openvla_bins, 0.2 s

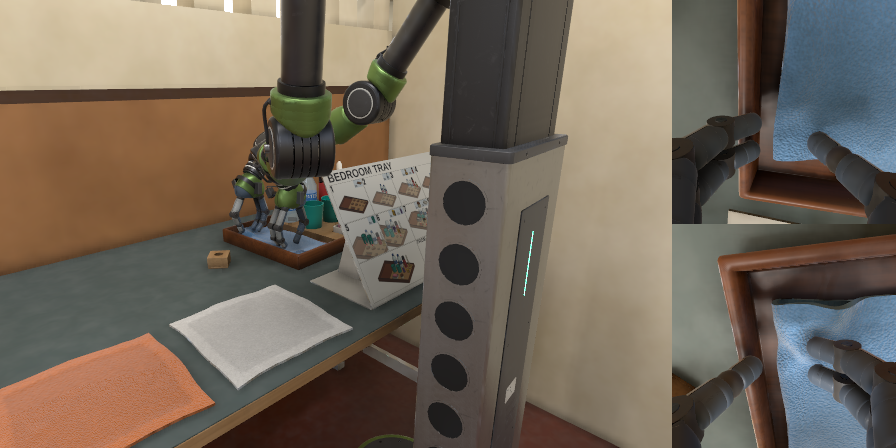R -249 8 1253, -6 97 23, 66 -14 74, 33, tips 0 -25 145, 12 25 147, -12 25 147. L -123 41 1147, -6 97 24, 66 -14 74, 34, tips 0 26 146, 12 -25 147, -12 -25 147. Base. Camera 448, 0 -95 -31

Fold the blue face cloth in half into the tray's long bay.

128 127 128 128 128 128 71 128 128 128 128 128 128 128 128 128 128 128 128 128 128 128 69 128 128 128 128 128 128 128 128 128 128 128 128
